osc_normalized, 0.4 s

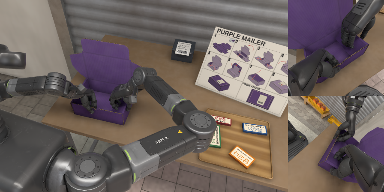R 456 -98 849, 1 -2 -100, -10 99 -3, 36, tips 15 21 125, 21 71 126, 4 73 125, -12 67 122, -27 67 109. L 406 21 840, -17 -31 -93, -98 7 16, 0, tips 16 -40 124, 21 -52 125, 5 -52 124, -12 -50 120, -28 -50 110. Base. Camera -135 -420 1651, 64 23 -74, 35 -94 1

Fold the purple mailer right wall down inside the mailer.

[-0.003, -0.021, -0.068, -0.277, -0.024, -0.003, 0.70, 0.000, 0.023, -0.003, 0.000, -0.020, 0.000, 0.000, -0.003, -0.001, 0.000, -0.002, -0.001, 0.000, 0.008, 0.000, 0.000, 0.000, 0.000, 0.000, 0.000, 0.000, 1.00, 0.000, 0.000, 0.000, 0.000, 0.000, 0.000, 0.000, 0.000, 0.000, 0.000, 0.000, 0.000, 0.000, 0.000, 0.000, 0.000, 0.000, 0.000]
